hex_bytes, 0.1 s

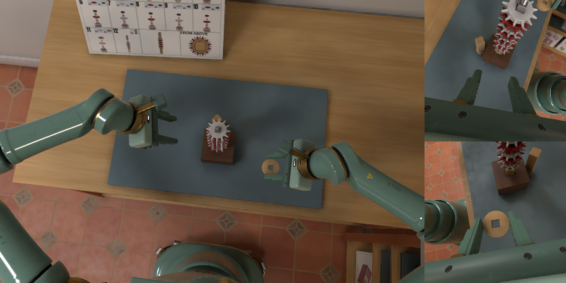R 130 962 150, -56 82 9, 14 -1 99, 43. L -117 908 233, 54 84 3, 7 -1 -100, 46. Base. Camera 1125, -2 98 22, 100 2 0

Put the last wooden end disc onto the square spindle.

91284A7AA8057FD7E4B3074B7DB84C7DF7EF838956800800800
